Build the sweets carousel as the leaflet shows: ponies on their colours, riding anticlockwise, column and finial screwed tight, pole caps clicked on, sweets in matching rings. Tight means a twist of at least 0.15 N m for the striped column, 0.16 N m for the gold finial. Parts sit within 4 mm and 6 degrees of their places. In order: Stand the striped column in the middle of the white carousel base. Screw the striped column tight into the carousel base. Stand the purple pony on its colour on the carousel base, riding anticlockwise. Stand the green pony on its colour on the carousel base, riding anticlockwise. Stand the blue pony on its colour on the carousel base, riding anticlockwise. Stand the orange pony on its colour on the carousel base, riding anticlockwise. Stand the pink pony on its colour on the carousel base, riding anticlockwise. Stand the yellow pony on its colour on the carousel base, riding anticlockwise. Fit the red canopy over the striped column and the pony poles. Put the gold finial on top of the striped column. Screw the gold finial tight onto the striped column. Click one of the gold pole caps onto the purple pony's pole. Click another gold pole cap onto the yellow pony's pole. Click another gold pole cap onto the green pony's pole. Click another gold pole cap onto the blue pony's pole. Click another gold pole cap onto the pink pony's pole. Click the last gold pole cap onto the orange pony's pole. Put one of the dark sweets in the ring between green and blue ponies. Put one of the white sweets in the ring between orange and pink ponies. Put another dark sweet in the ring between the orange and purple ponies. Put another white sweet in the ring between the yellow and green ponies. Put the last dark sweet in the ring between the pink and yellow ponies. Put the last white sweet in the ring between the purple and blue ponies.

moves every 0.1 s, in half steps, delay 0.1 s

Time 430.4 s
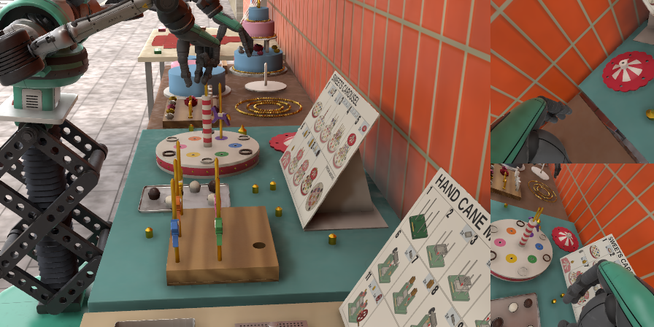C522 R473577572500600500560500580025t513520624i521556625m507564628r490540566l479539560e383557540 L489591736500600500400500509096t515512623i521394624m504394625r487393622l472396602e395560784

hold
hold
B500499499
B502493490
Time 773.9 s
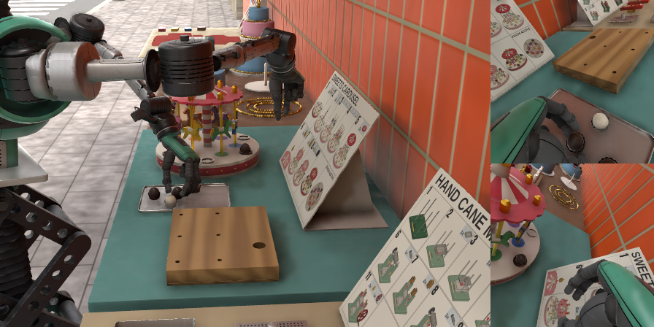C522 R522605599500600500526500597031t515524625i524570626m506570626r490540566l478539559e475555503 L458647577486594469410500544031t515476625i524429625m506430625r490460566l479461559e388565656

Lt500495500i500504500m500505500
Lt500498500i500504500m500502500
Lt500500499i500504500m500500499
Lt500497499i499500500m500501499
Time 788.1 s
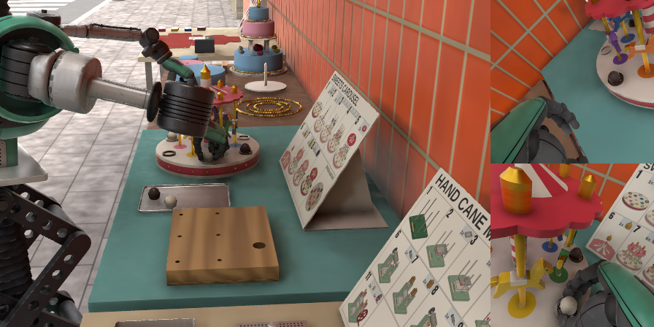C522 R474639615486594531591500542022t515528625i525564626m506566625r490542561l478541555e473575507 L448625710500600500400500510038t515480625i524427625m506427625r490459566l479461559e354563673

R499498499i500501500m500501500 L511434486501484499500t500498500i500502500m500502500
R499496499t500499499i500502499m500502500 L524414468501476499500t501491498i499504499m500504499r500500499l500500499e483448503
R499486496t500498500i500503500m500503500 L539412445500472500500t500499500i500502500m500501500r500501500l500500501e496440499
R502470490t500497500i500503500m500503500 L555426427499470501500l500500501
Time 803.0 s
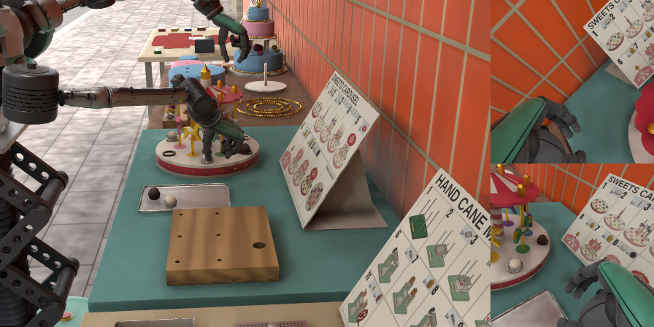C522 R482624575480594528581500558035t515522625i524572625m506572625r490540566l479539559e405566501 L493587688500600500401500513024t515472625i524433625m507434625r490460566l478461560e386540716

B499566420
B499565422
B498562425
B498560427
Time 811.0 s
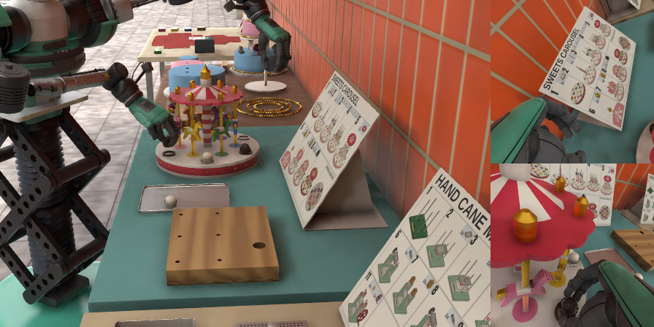C522 R445634630521594527579500438023t515528624i524565625m506566625r491541561l479540556e368578562 L520587658500600500423500564024t515472625i524433625m507434625r490460566l478461560e446540738

R500518500
R501516498
R503514495
R503512495
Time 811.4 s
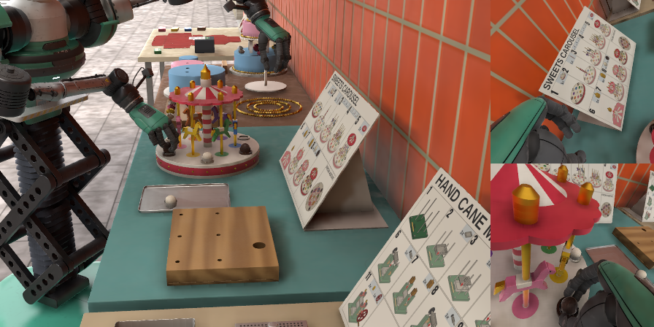C522 R445637630521594527579500438023t515528624i524565625m506566625r491541561l479540556e368580562 L520587658500600500423500564024t515472625i524433625m507434625r490460566l478461560e446540738

R503510495
R501506498
hold
hold
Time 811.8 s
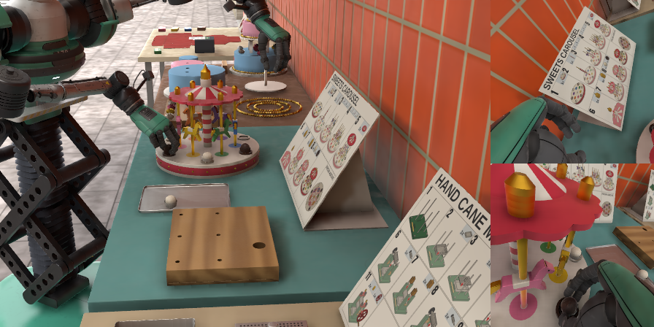C522 R446638630522594527579499438022t515528624i524565625m506565624r491541561l479540556e367581562 L519586658500600500423500564024t515472625i524433625m507434625r490460566l478461560e446540738

hold
R498504501501500502500t500502500i500499500m500499500 L502508479498498501500t500505500i500495500m500495500
R498502501t500501500i500501500m500500501 L502516453497496503500t500508500i500492500m500492500
R499500498t500499500m500501500 L502528424495494504500
R499496498t500499500i500502500m500502500 L498536406495492504500
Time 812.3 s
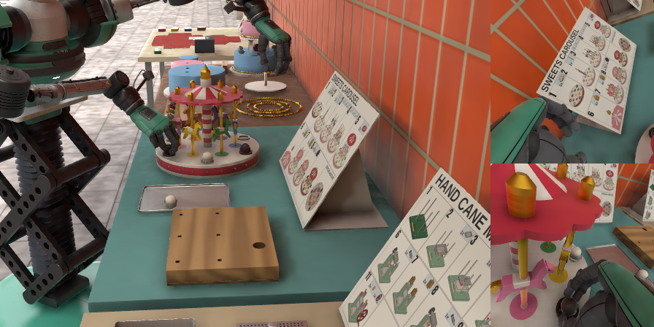C522 R446638630521594527579500438023t515527624i524565625m506566624r491541561l479540556e367581562 L520588654500600499422500563032t515476625i524429625m507430625r490460566l478461560e447540735

R494480495t500498500i500503500m500503500 L489542397493490504500e516506422
R487460491500498500500t500497500i500503500m500503500 L479542398493490504500e508504424
R476440476497490503500t500494500i500507500m500506500r500500502l500500501 L466542402491488505500
R466434458493480504500t500494500m500505501l500499502e455448457 L453546408493490504500
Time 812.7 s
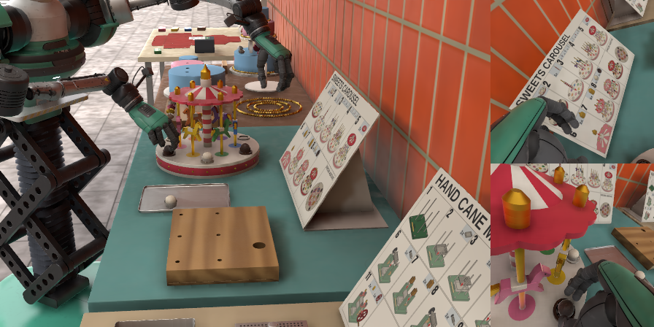C522 R445636629521594527579500438027t515526624i524567625m506568624r491541561l479540556e366579561 L519595636496600495419500558040t515480625i524426625m507426625r490460566l478461560e450542720

R459450433491472505500m500504501l500499503e425446448 L445546415493490504500
R453476414490470507500i500502500m500502501r500500502e402456446 L437548419493490504500
R449494403490470507500e387466453 L430546423491490505500
R449498401489470505500m500501500r499500502l501500501e384466462 L425546427490490503500
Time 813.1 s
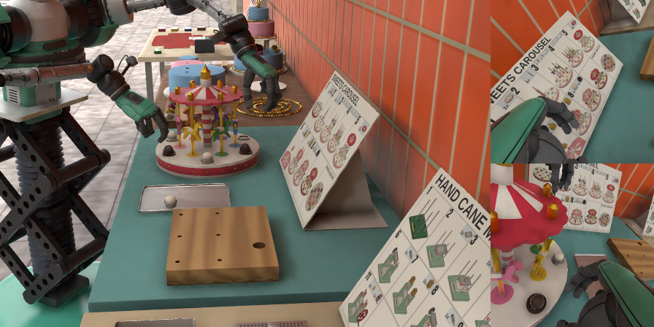C522 R438626619515596525587499450039t515520624i524574625m506573625r491541563l478539558e353570551 L509604618493599490415500553040t515480625i524425625m507426625r490460566l478461560e450544709

R449498401489470505500 L424544429490490503500
R449498401489468505500r500500501 L424546429491490505500
R451500400489468504500 L425546427491490505500e488512441
R451500400488470502500 L425548427493490504500e485518438
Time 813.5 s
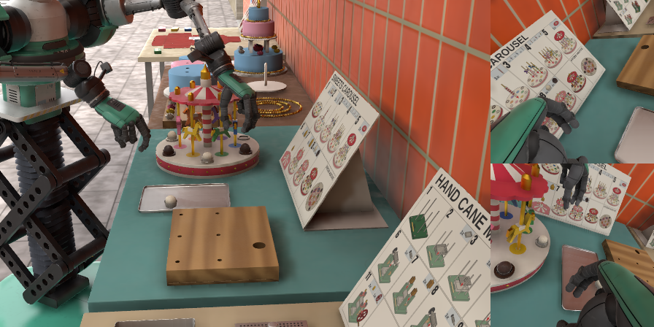C522 R428625599506598519595500469040t515519624i524574625m506574625r490540565l479539559e330564546 L494613603491598483412500547040t515480625i524425625m507426625r490460566l478461560e449545700

R449500401488470502500 L423546427492490502500e486534441
R449500401488468502500 L424546429490490503500
R449500403486468502500 L426546431490490503500
R449500403486470502500 L426546431490490503500
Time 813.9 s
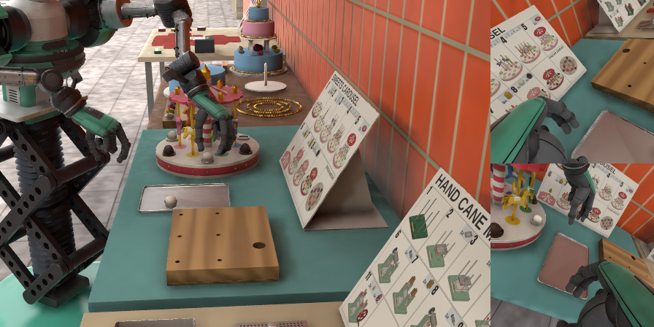C522 R416626576501599511600499493040t515519624i524574625m506574625r490541566l479539559e311561547 L477624586490597476408500540040t515480625i524425625m507426625r490460566l478461560e446551688

R450500405487470500500 L426544429490490503500
R452500410489472499500 L431542433492490502500
R462500432491478499500 L446532447494492502500e469544455
R476500455494484500500 L465520467496496501500e480540477
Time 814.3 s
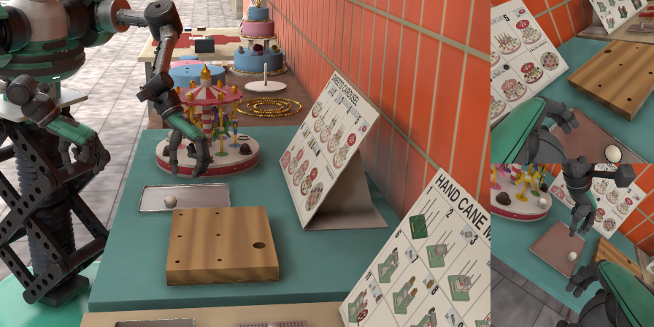C522 R407626559500600504599500511040t515519624i524574625m506574625r490541566l479539559e300560550 L464632573489595470406500534040t515480625i524425625m507426625r490460566l478461560e440559676

R490500480 L483510486496498501500
hold
hold
L500498500
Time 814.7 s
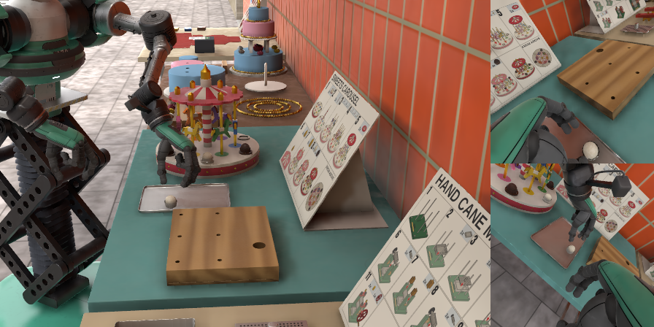C522 R403626551500600500598500520040t515519624i524574625m506574625r490541566l479539559e298560551 L458636567489594468405500531040t515480625i524425625m507426625r490460566l478461560e437564673

hold
L498504494
L492516488e490526486
L488530483e483544486
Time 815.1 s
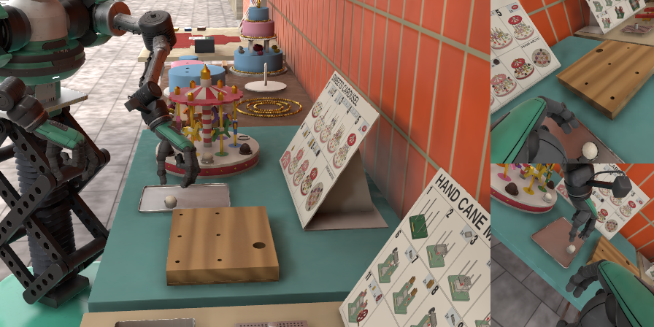C522 R403626551500600500598500520040t515519624i524574625m506574625r490541566l479539559e298560551 L457637567489594468405500531040t515480625i524425625m507426625r490460566l478461560e437565672

L489542485e479554487
L495542489e480548489
L496536495e486536494
L500522500e493522498
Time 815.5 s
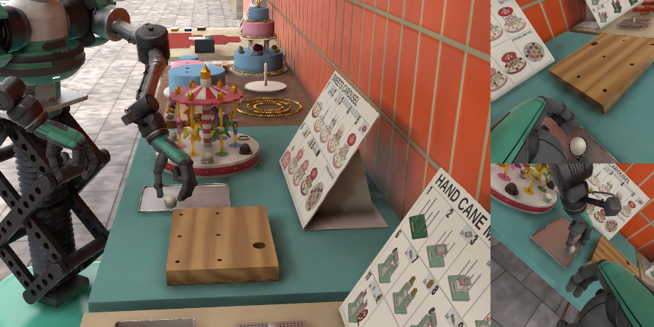C522 R403626551500600500598500520040t515519624i524574625m506574625r490541566l479539559e298560551 L456644564489594468405499531040t515480625i524425625m507426625r490460566l478461560e433574670

R500498500 L500508500
hold
L498500501
hold
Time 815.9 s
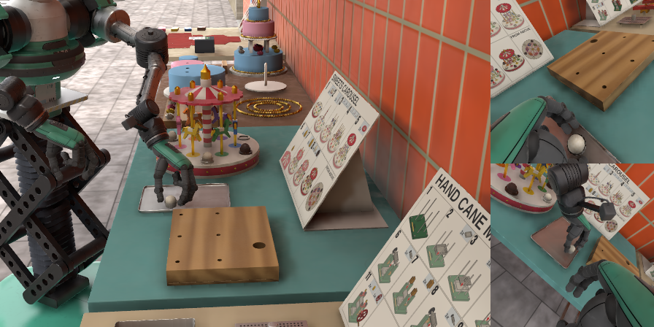C522 R403626551500600500598500520040t515519624i524574625m506574625r490541566l479539559e298560551 L456647564489594468405500531040t515480625i524425625m507426625r490460566l478461560e432577670

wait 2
Lt500493500i500505500m500505500
hold
Lt500493500m500505500
Lt500494500i500504500m500505500
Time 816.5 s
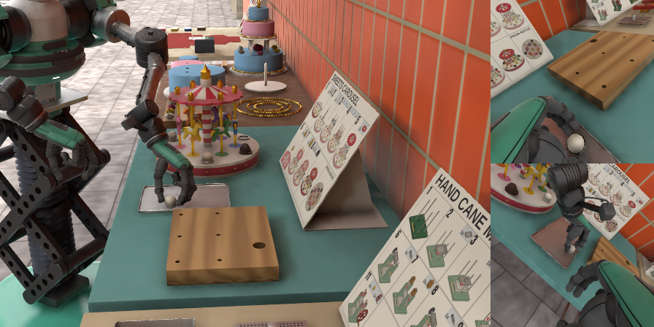C522 R403626551500600500598500520040t515519624i524574625m506574625r490541566l479539559e298560551 L456647564489594468405500531032t515476625i524429625m507429625r490460566l478461560e432577670

Lt500495500i500504500m500505500
Lt500495500i500504500m500505500
Lt500500499i500505500m500500499
Lt500497499i499500500m500502499
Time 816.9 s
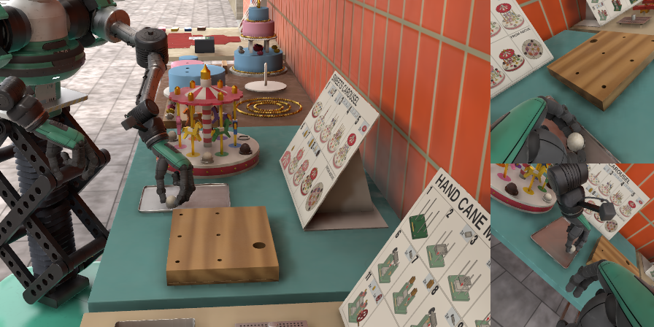C522 R403626551500600500598500520040t515519624i524574625m506574625r490541566l479539559e298560551 L456647564489594468405500531024t515472625i524433625m507433626r490460566l478461560e432577670

Lt500493498i499501500m499503499r500500498l501500498
Lr500500497
Ll501500497
Li500502499r500500497
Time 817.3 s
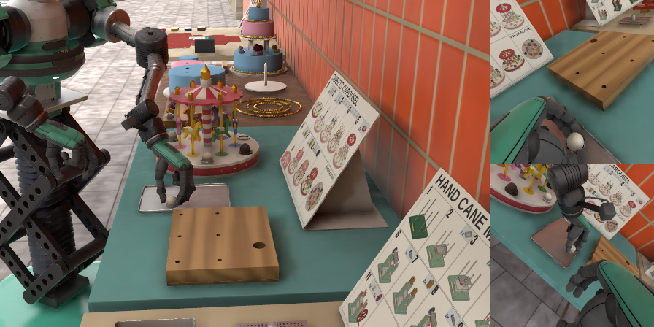C522 R403626551500600500598500520040t515519624i524574625m506574625r490541566l479539559e298560551 L456647564489594468405500531023t515471625i524433626m506433626r490460564l479461558e432577670

Lm500504499r500499498l500500498
hold
hold
L500478500e506500506
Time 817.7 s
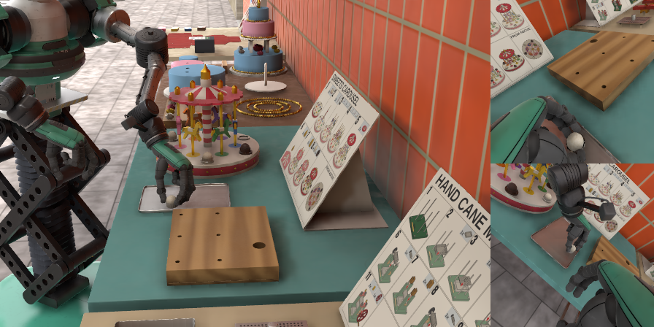C522 R403626551500600500598500520040t515519624i524574625m506574625r490541566l479539559e298560551 L456647564489594468405500531023t515471625i524433625m506433626r490459562l479461556e432577670

L500454500500502500500e513498515
L503422503500508500500e523492526
L509402510500516500500
L519390521500520500500
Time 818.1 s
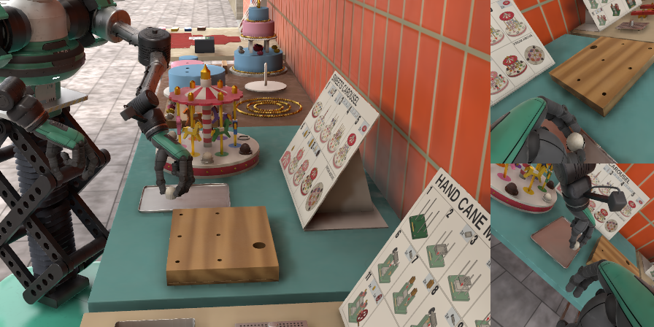C522 R403626551500600500598500520040t515519624i524574625m506574625r490541566l479539559e298560551 L456639564488594468406500533023t515471625i524433625m506433626r490459562l479461556e435576672

L528392535500520500500
L542404554500520500500
L552418568501522502500
L563438581501522502500e540472590
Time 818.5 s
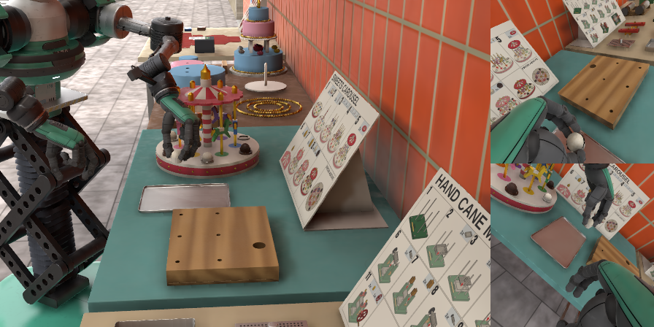C522 R403626551500600500598500520040t515519624i524574625m506574625r490541566l479539559e298560551 L461617571485594470411500545023t515471625i524433625m506433626r490459562l479461556e443568683

L567456588501522502500e533480594
L571472595501522502500e526490592
L572484597501522502500e519498588
L574488597501522502500e512502580
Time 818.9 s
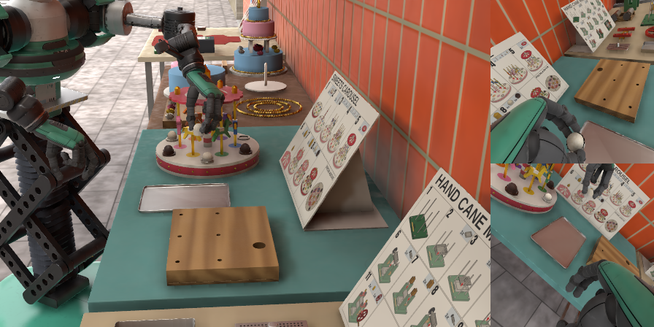C522 R403626551500600500598500520040t515519624i524574625m506574625r490541566l479539559e298560551 L474608588480594473419500558023t515471625i524433625m506433626r490459562l479461556e450564701

L573488595498522501500e506504575
L574488597498522501500t499495499r500499499l500499499
L572488597500520500500
L572490597501520502500
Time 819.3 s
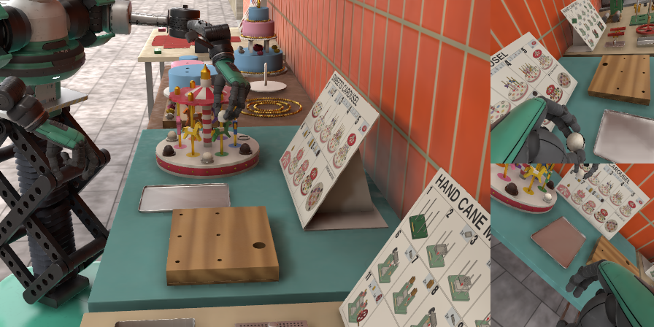C522 R403626551500600500598500520040t515519624i524574625m506574625r490541566l479539559e298560551 L486605605477594475427500568023t515471625i524433625m506433626r490459562l479461556e452565716

L571490595500522500500
L568488598500522500500
L563488602502522499500e497496526
L552488608502522499500e496494528
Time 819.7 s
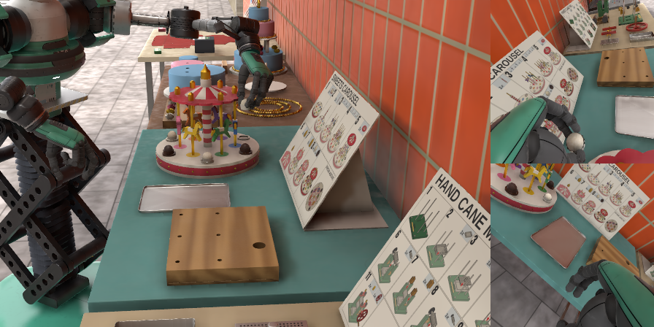C522 R403626551500600500598500520040t515519624i524574625m506574625r490541566l479539559e298560551 L502603627473594479439500579023t515471625i524433625m506433626r490458561l478460555e451567724

L540486611500522500500e495494533
L519488616500522500500e491498547
L502494616500522500500e487500559
L488514610500522500500
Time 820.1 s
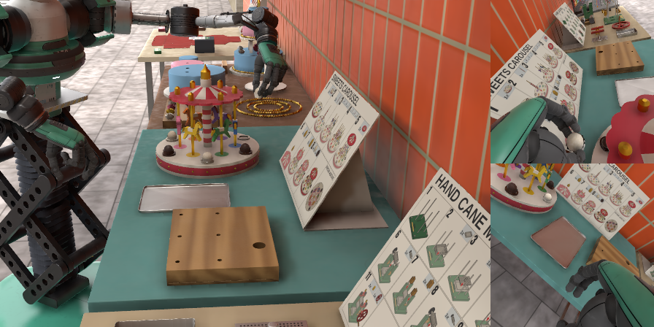C522 R403626551500600500598500520040t515519624i524574625m506574625r490541566l479539559e298560551 L510601649470594483452500587023t515471625i524433625m506433626r490458561l478460555e450566732

L482542598501520502500
L481576560501522502500
L483600520501522502500
L476612489502522501500
